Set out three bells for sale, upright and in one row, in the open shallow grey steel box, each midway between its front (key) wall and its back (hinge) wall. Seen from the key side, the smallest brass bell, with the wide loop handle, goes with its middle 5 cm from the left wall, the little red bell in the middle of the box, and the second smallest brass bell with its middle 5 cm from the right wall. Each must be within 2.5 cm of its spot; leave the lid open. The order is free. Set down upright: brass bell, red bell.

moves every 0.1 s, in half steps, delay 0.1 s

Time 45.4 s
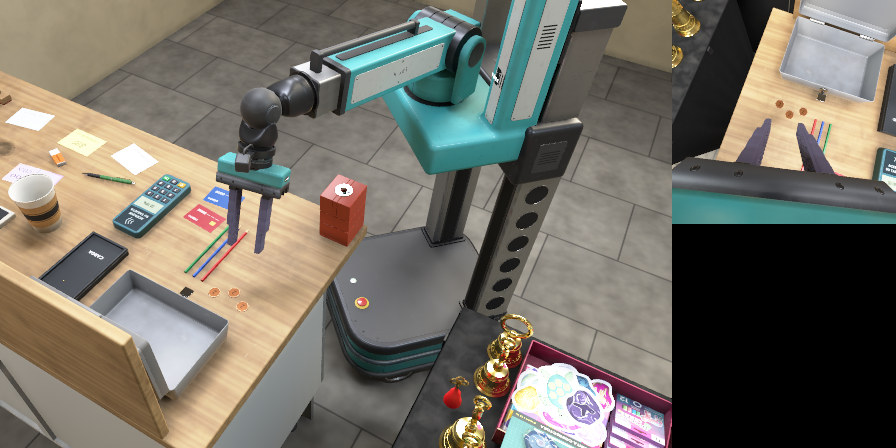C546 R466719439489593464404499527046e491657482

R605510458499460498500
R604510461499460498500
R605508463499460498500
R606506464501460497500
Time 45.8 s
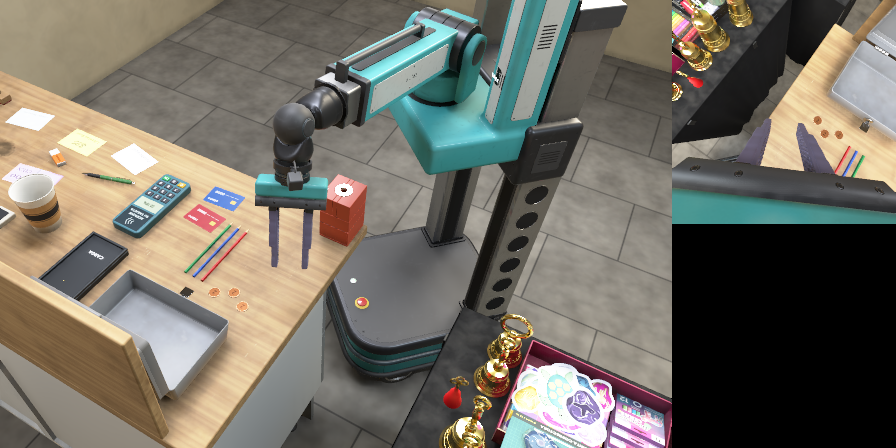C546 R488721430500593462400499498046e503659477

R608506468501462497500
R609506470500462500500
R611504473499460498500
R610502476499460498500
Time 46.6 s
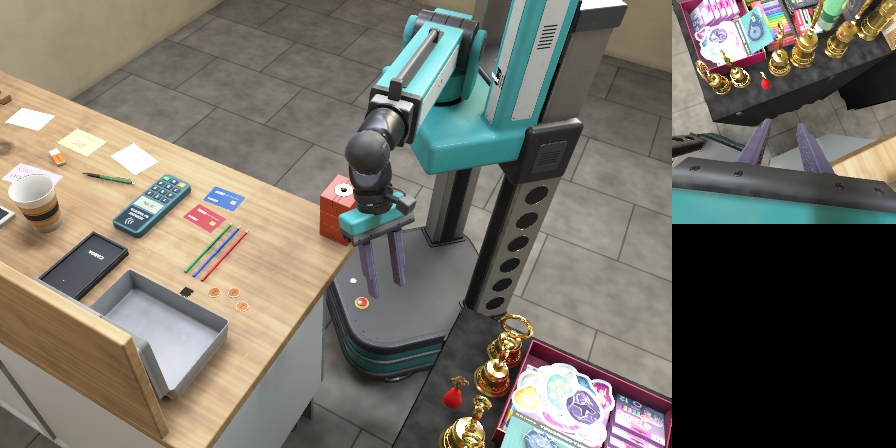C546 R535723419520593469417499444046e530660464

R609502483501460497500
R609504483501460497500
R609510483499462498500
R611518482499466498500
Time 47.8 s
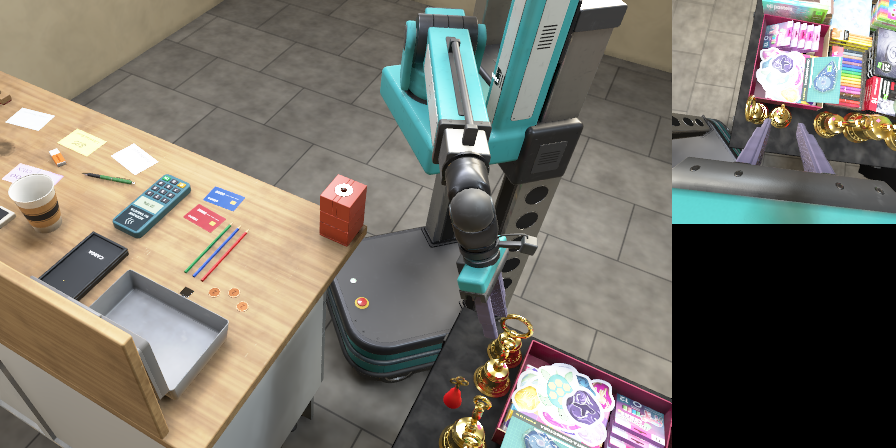C546 R583735410532593481451500413046e561671448

R500500500
R502504499
R508516498
R518530495
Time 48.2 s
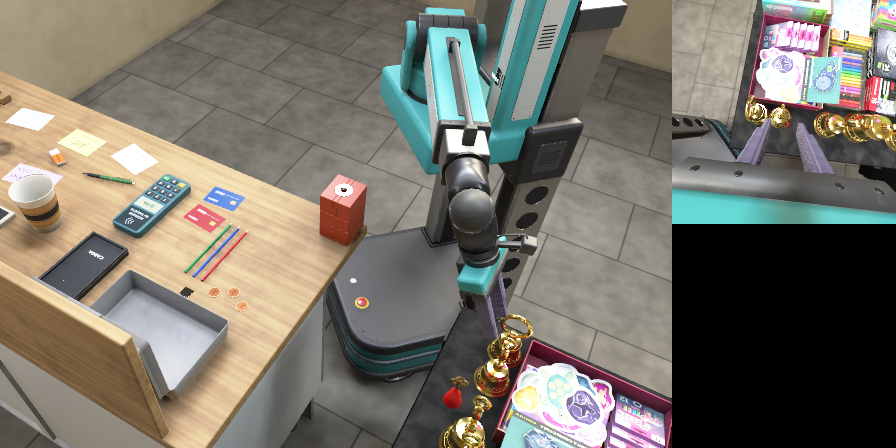C546 R583737410533593481451500413046e562672448

R529548491
R534560488
R532558487
R525548488
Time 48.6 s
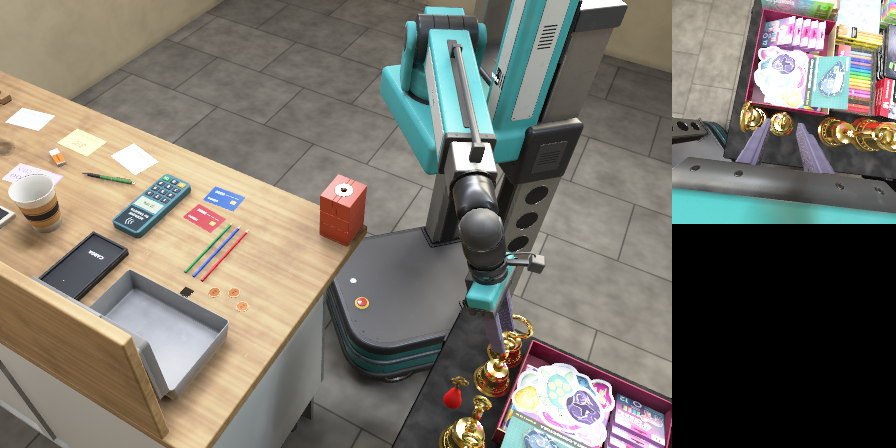C546 R590748407533593481451500413046e567681445

R519536489
R514526492
R507514496
R503504501
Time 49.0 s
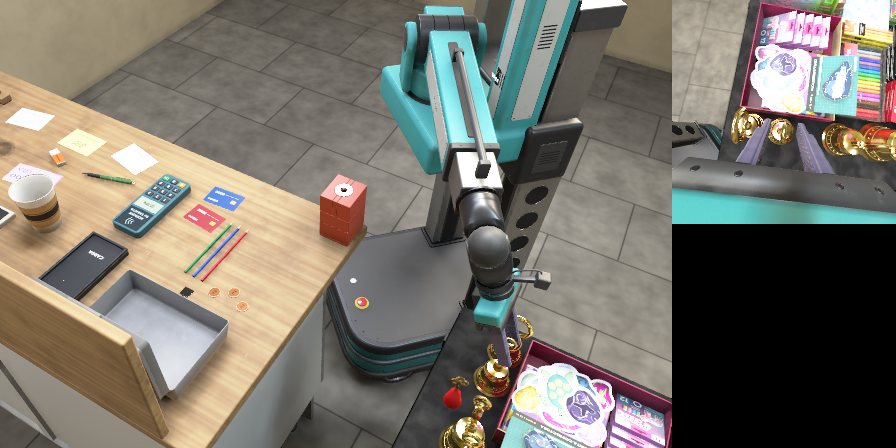C546 R593754405533593481451500413046e570686443

hold
R500500500
R499500498500500500460
R500500500500500500460
R500498500500500500460
hold
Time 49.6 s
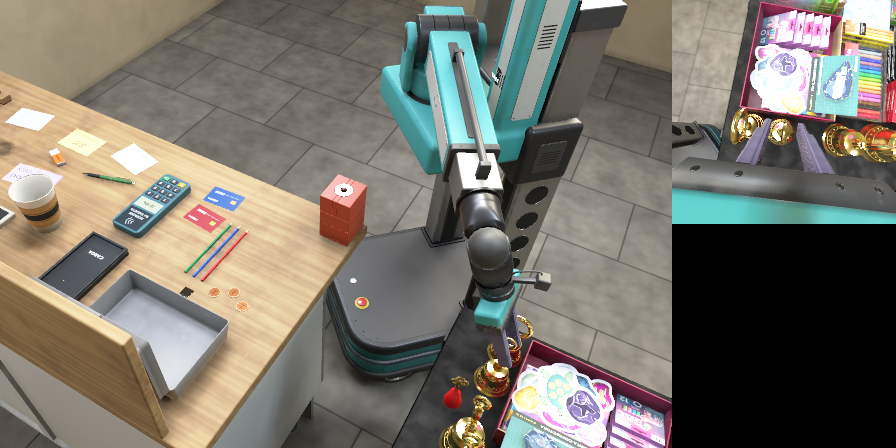C546 R593754406533593481451500413046e570686444

R500500500500500500462
hold
hold
hold
R496482502
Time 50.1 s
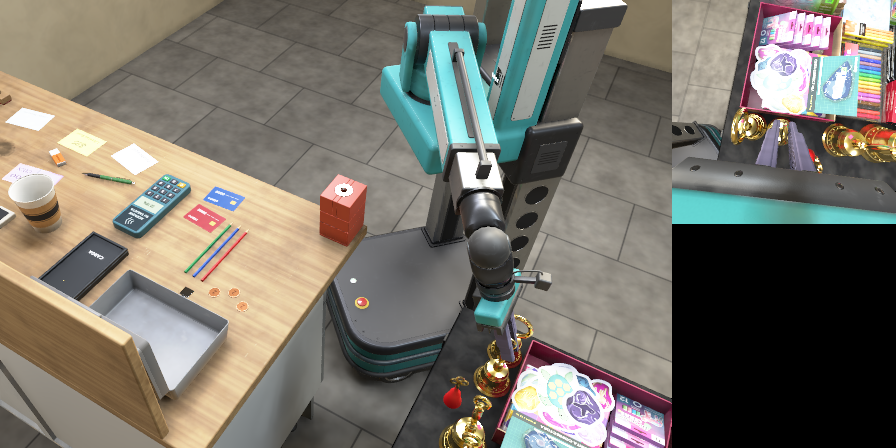C546 R593754406533593481451500413015e570686444

R491458505
R479430507
R465412510
R445408512500504500500
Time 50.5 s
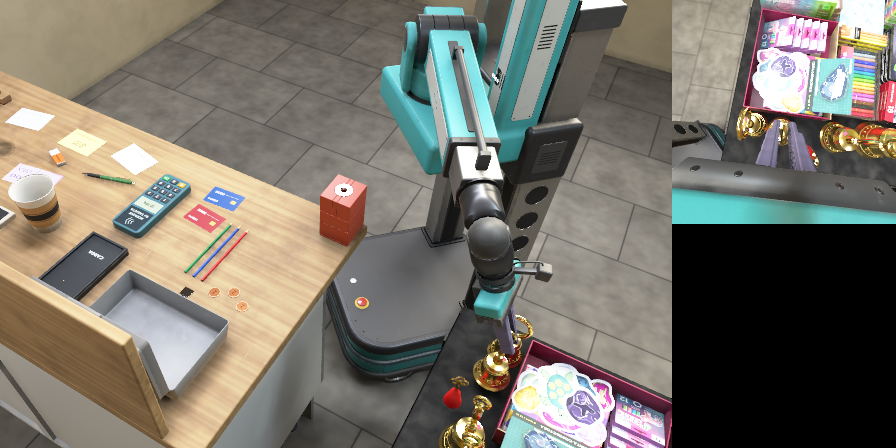C546 R590744407532593481451500413015e566676445

R432416513500510500500
R420428512500516500500
R411436513500520500500
R404444512500526500500
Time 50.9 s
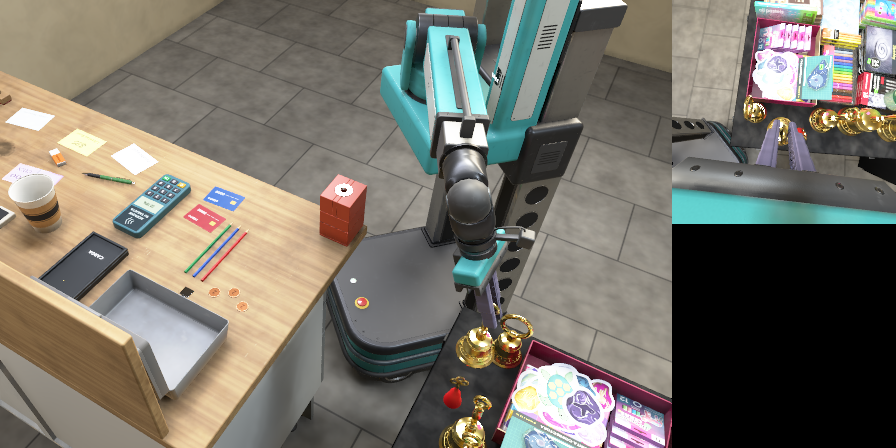C546 R575727409531593479443500418015e554663450

R399452512500530500500
R398458510500532500500
R397460511500530500500
R394462511500530500500
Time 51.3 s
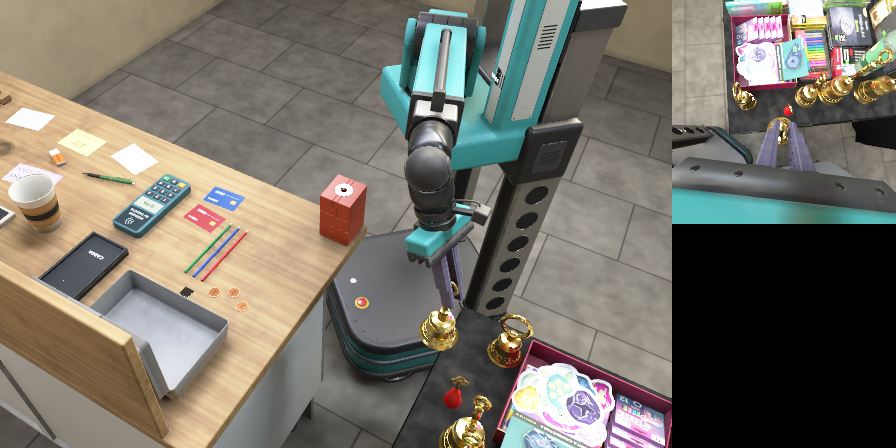C546 R554717412526593473427501432015e539655456

R394464511500532500500
R394464511499532503500
R394466511499530503500
R393468509500530500500
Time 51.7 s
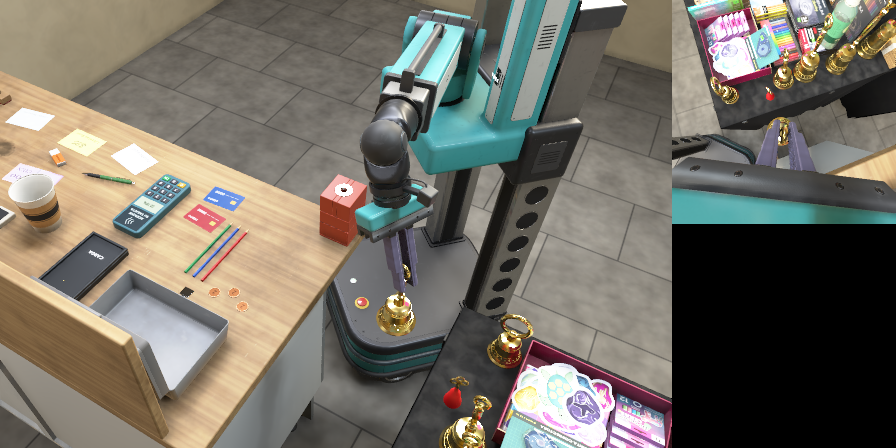C546 R531710414519593468413500450015e525649461

R392470507500532500500
R391472505501532502500
R391472505501530502500
R388474504500530500500
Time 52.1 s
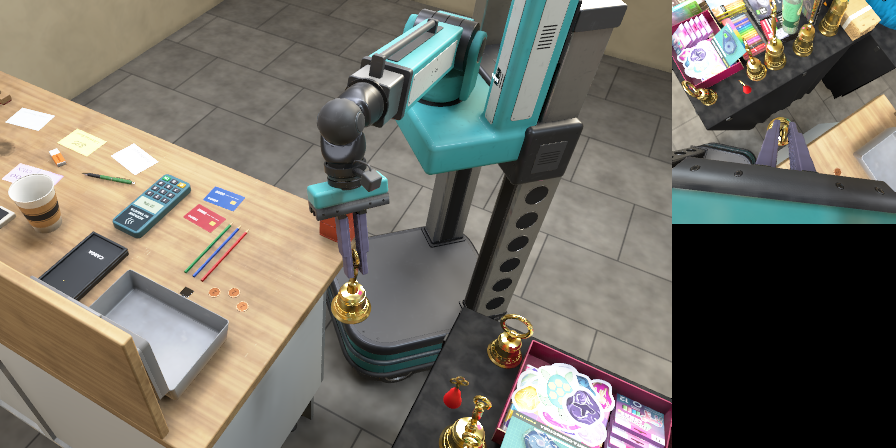C546 R508704416511593465404500471015e510644462

R388478504498532501500
R389480502498532501500
R389480502501532502500
R388482500501530502500
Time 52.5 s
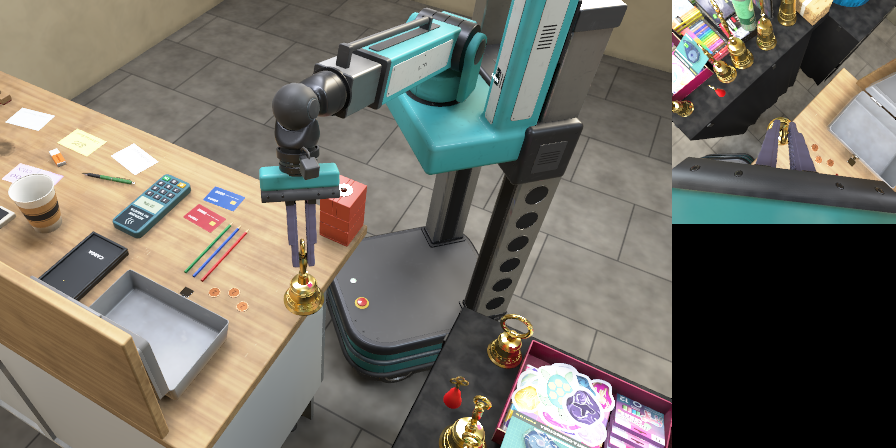C546 R484699417503593462400501493015e494640463

R388486500500530500500
R387488498498532501500
R387488498499532503500
R389490497501532502500
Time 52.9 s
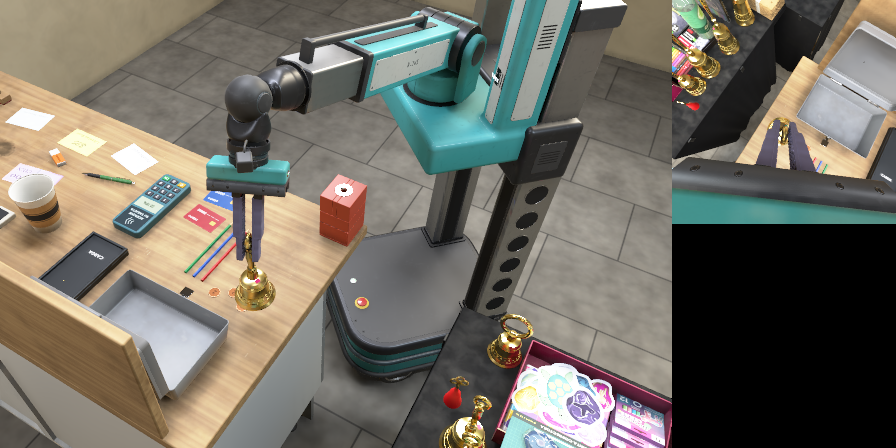C546 R460697417494593463401500516015e478638461

R390492495500530500500
R387496494500530500500
R389498493500528500500
R390498492499524503500
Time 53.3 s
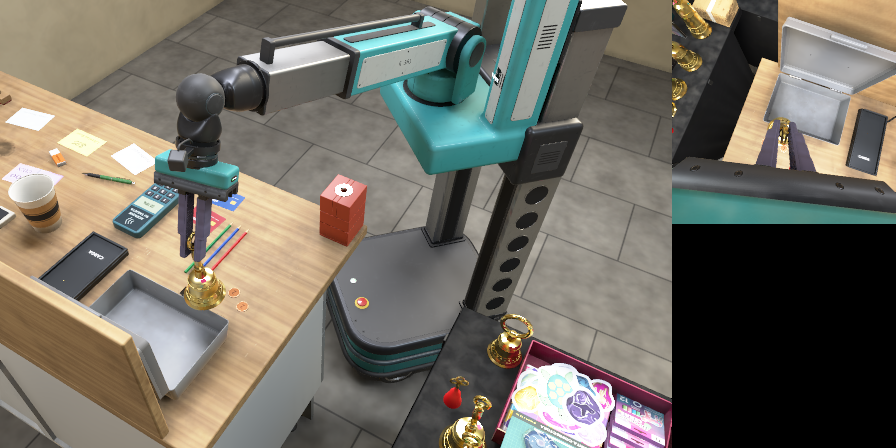C546 R436696416487593466407501538015e460637457

R391498489499520503500
R392500491500512500500
R398502490500506500500
R420502492
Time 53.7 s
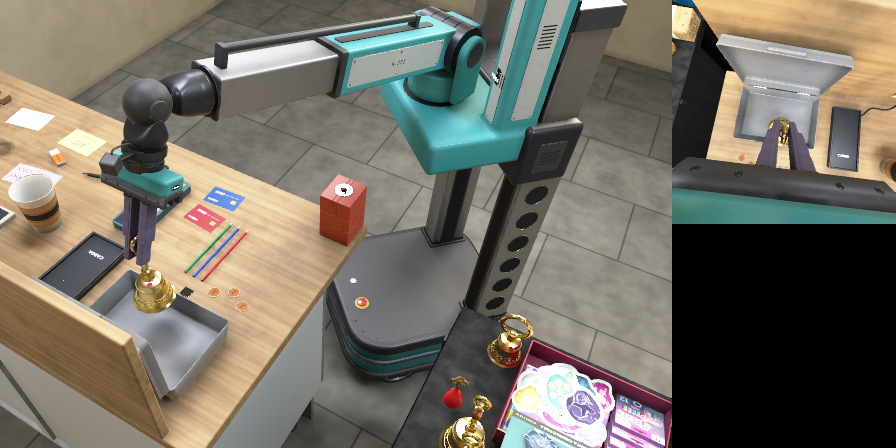C546 R413696414482593468413500549015e441637452

R447500495
R474496498
hold
hold
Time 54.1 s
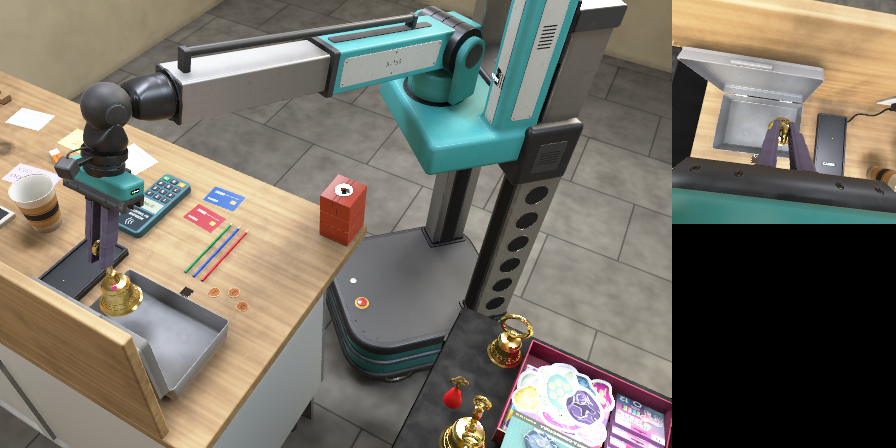C546 R403697412482593468413500549015e434637451

hold
hold
hold
R500498500
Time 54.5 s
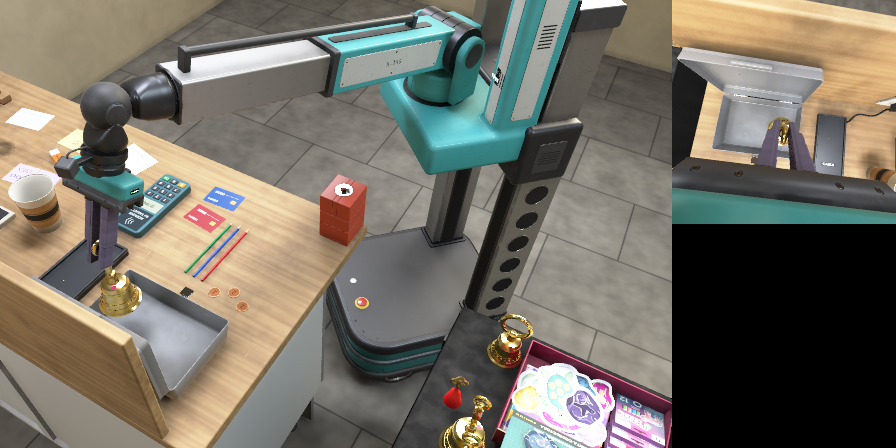C546 R403697412482593468413500549015e435637451

hold
R500500500
R498510501
R497526499
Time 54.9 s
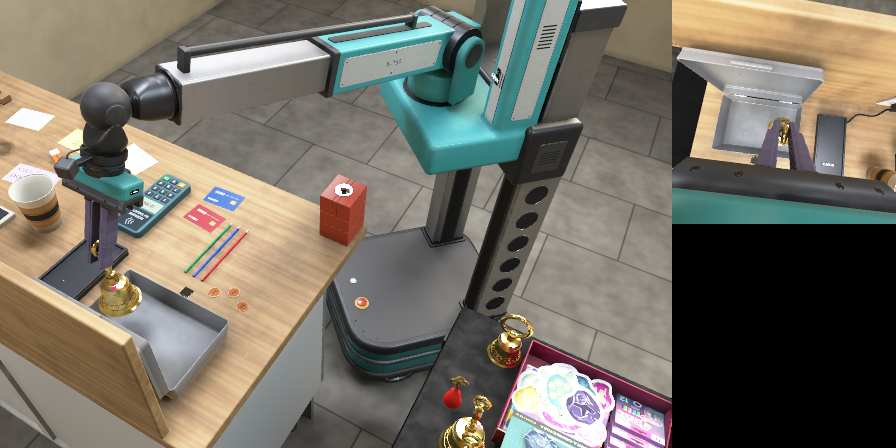C546 R403697412482593468413500549015e434638451

R496544497
R498554496
R499548498
R500540500
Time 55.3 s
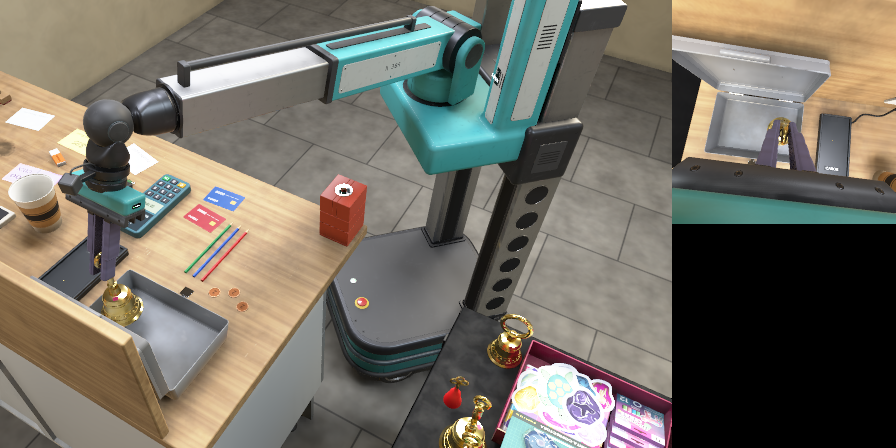C546 R402707412482593467413500549015e434647451

R498532501
R500524500
R501518502
R501514502
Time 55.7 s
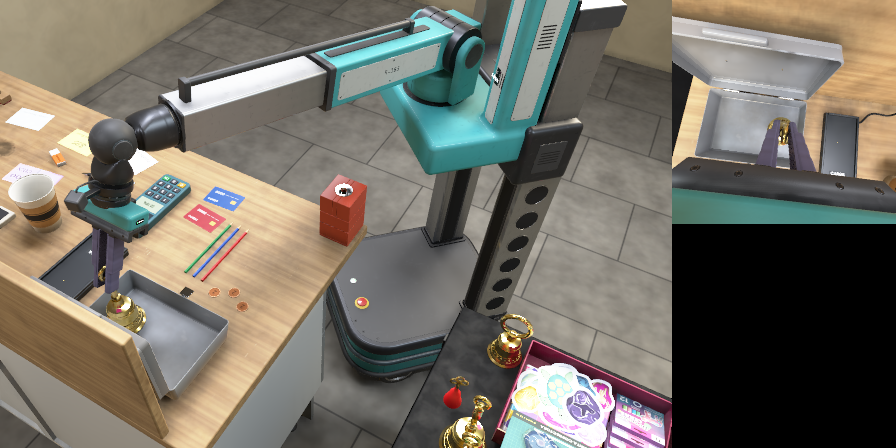C546 R402714412482593468413500549015e434653451

hold
hold
hold
hold
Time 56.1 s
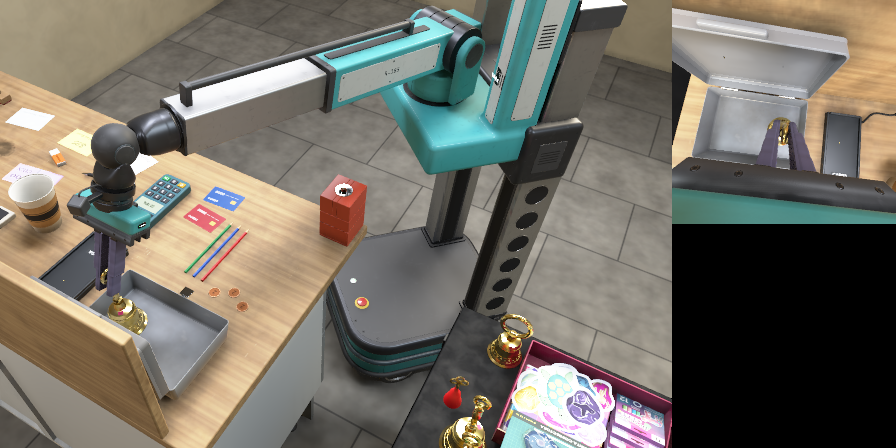C546 R402716412481593467413500549015e434653451

R500502500500500500531
hold
hold
hold
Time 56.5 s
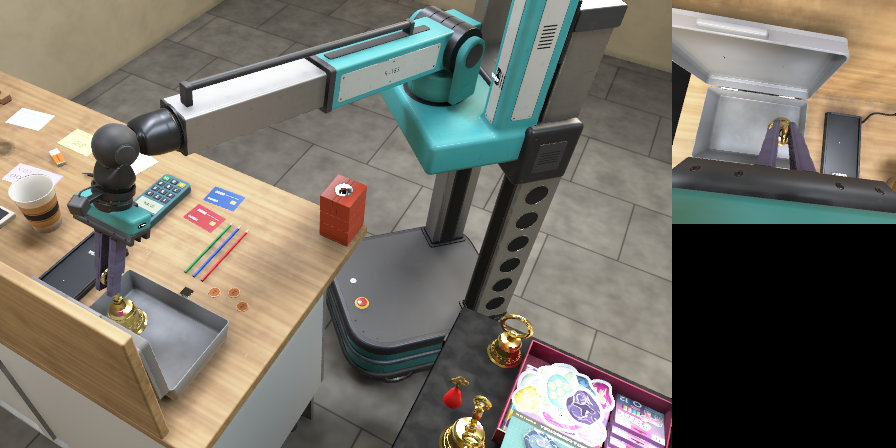C546 R402716412481593467413500549024e434653451

hold
R500500500
hold
hold
R507486512
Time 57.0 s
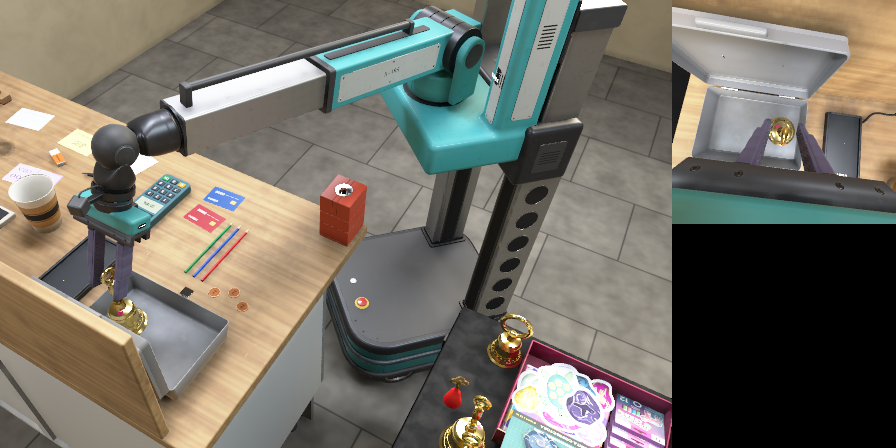C546 R402716412481593467413500549046e434654451

R517468527
R531450544
R547442552500498500500
R572452540500492500500
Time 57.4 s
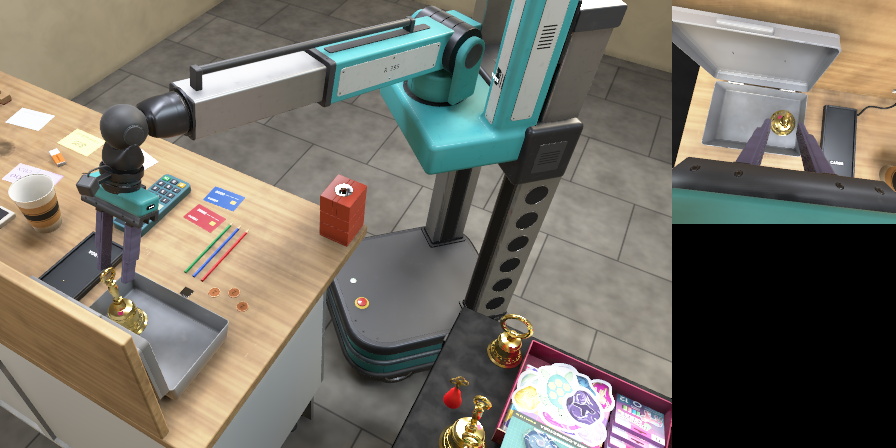C546 R408707420481593467413500549046e440646459

R597472522502484499500
R609494499502476499500
R611512487500470500500
R609522479499466498500
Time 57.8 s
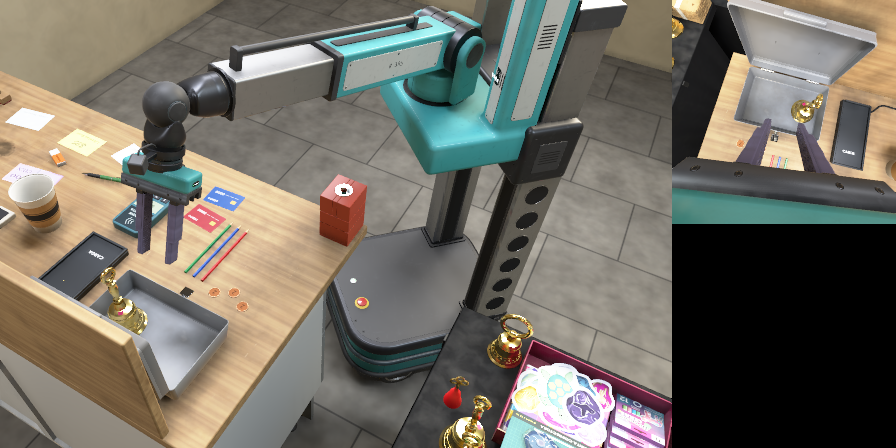C546 R430704421487593465406499534046e458644463

R609526474501464497500
R607528471502464499500
R606530473500464500500
R607528475499464498500
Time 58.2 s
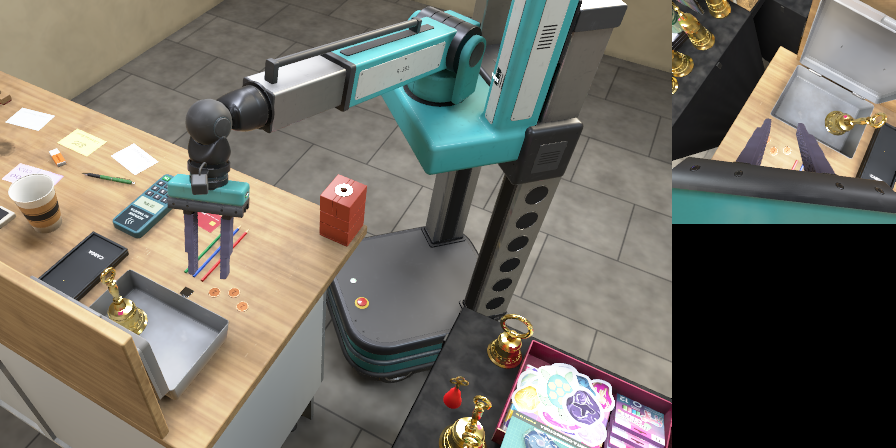C546 R453710415496593463400499508046e473649460

R608528477499464498500
R609528479500464500500
R610528480502466499500
R609528483501466497500
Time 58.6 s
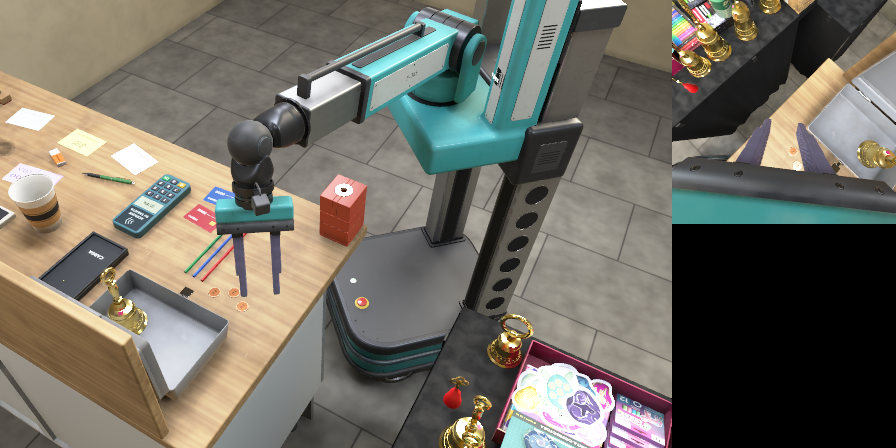C546 R477716410506593463402499482046e487655456

R609528486499464498500
R610528488499464498500
R610528488500464500500
R610528488500466500500
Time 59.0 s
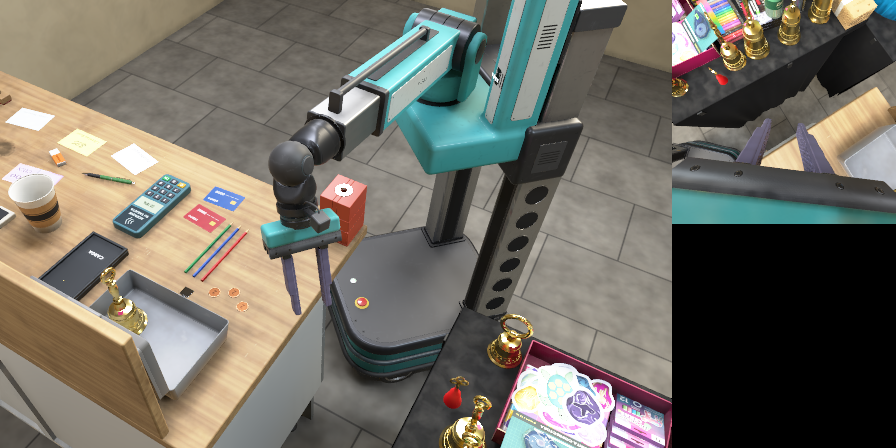C546 R500722407515593466410499457046e502660453

R611526489499466498500
R610526492501464497500
R609528495502464499500
R608530493500464500500
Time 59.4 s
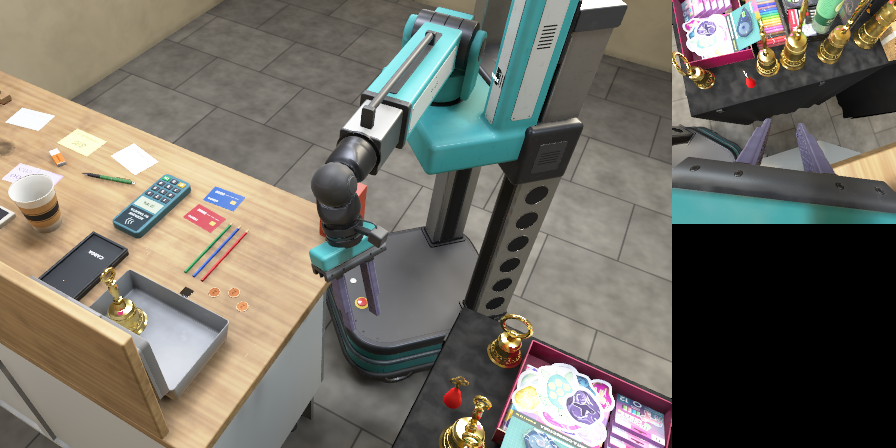C546 R524728405524593472424500436046e517665448

R608534493499464498500
R605538492499466498500
R602544490499468498500
R593554487502474499500
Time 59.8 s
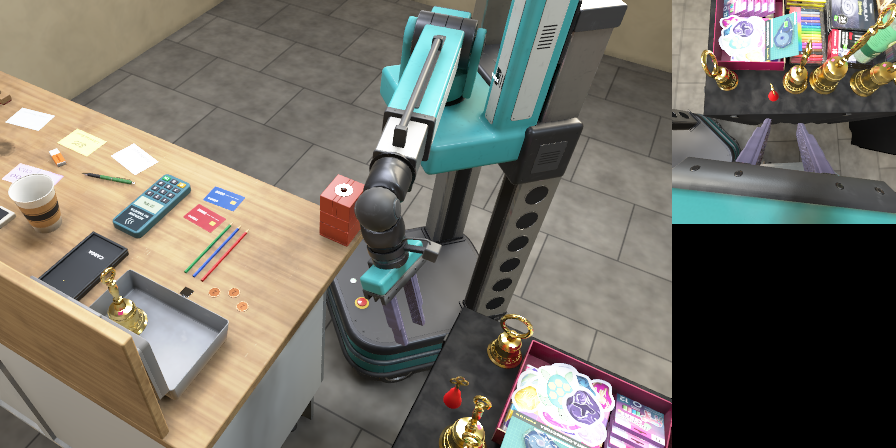C546 R546737404530593478442500418046e532672443

R581558485502482499500
R559554486500490500500
R535540490
R515522494
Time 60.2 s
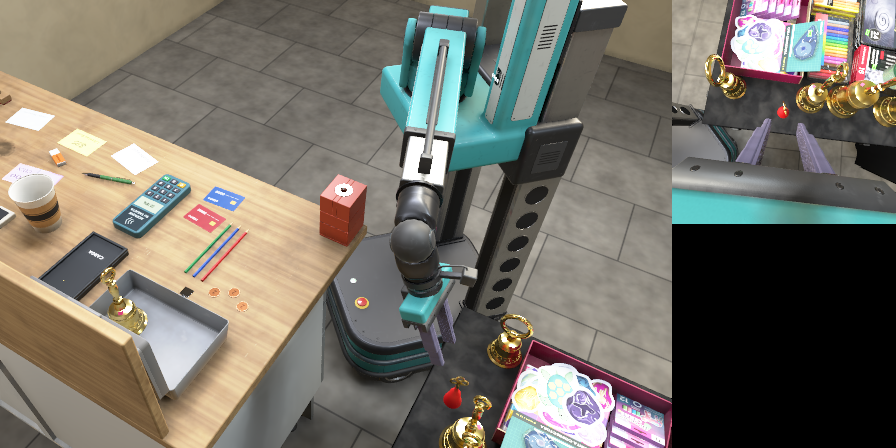C546 R559748401532593481450500414046e542681438

R504508498499500498500
hold
hold
R507512496
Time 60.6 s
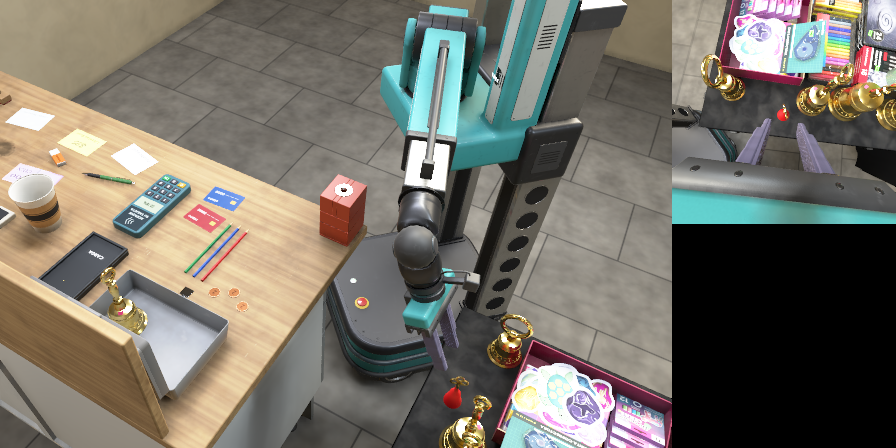C546 R560749400532593481450500414046e542682438

R515530490
R524548485
R530558484
R530558484
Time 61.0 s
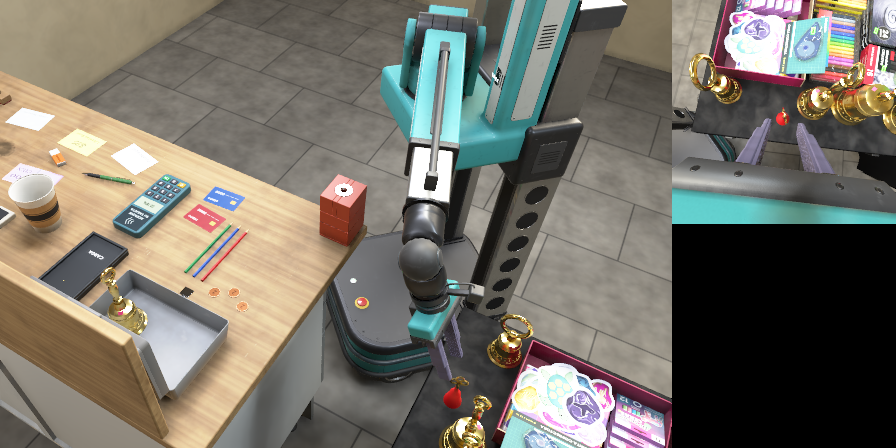C546 R565758398533593481450500414046e546690435

R526550486
R519538489
R514528492
R507516496
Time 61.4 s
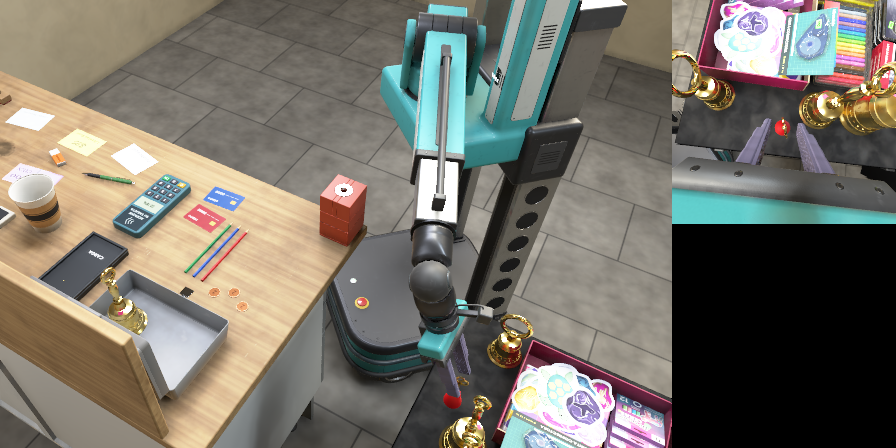C546 R569767395532593481450500413046e550697433

hold
R500500500
hold
R500500500500500500460
R500500500500500500460
R500500500500500500460
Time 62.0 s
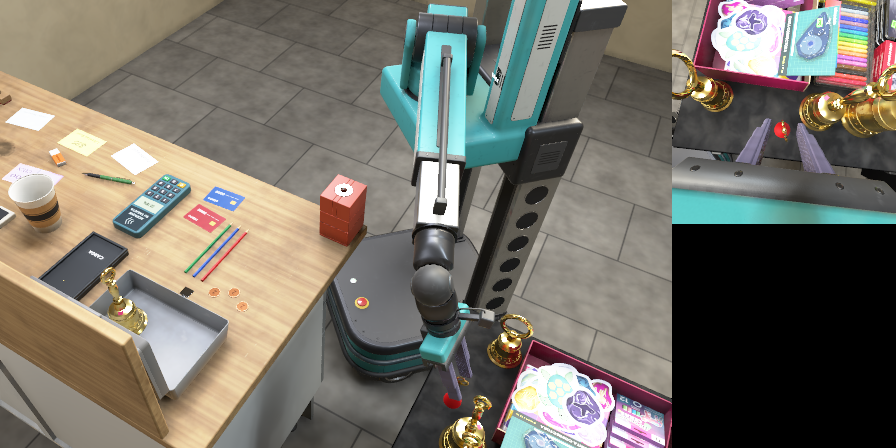C546 R569768395532593481450500414046e550698433

R500500500500500500462
hold
hold
hold
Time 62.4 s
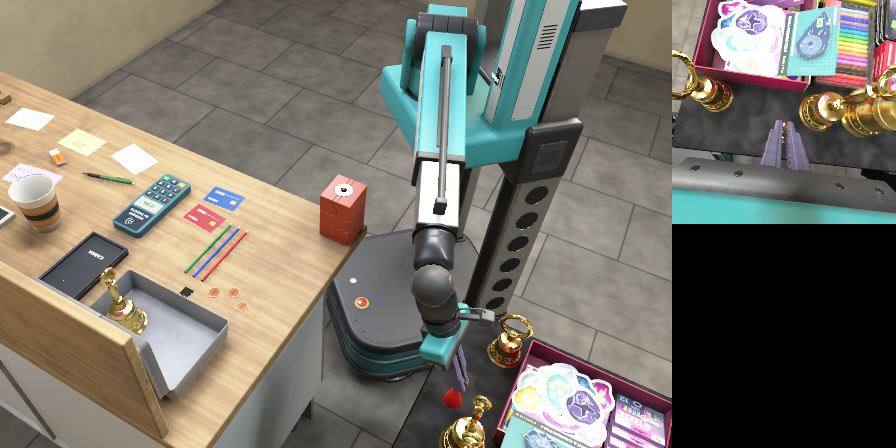C546 R569768395532593481450500414007e550698433

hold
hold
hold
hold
